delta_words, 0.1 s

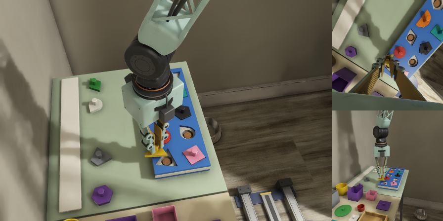R -33 771 494, -1 100 1, 78 0 62, 15. Camera 1644, 0 79 62, 100 0 0

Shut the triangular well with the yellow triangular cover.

R right 27 down 3 near 14 tipnear 1 cw 6 tipright 1 close 4
